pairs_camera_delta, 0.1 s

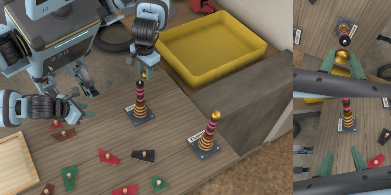R -215 48 1044, 51 8 86, 68 58 -45, 41. L -6 -91 1076, 0 62 79, -67 -58 46, 33. Base. Camera 1033, 1 -63 -78

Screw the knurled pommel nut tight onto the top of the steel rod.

R: position x=+0 y=+0 z=+0 | L: position x=-7 y=+4 z=-3 grip=-10 | base forward=+0 left=+0 turn_left=+0.0
